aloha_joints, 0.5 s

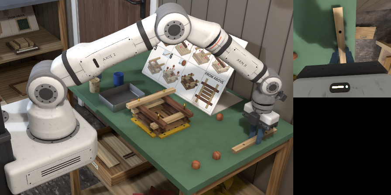R joints 31 57 70 0 53 -31, 636 -348 14, -1 0 -100, 1 -100 0, 19. Torso joints 492. Base. Camera -320 -975 828, 52 68 -53, 81 -59 3
[0.541, 0.993, 1.221, -0.007, 0.933, -0.544, 0.17, 0.492, 0.000, 0.000, 0.000]

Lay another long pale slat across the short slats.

[0.540, 0.760, 1.524, -0.008, 0.864, -0.542, 0.00, 0.492, 0.000, 0.000, 0.000]
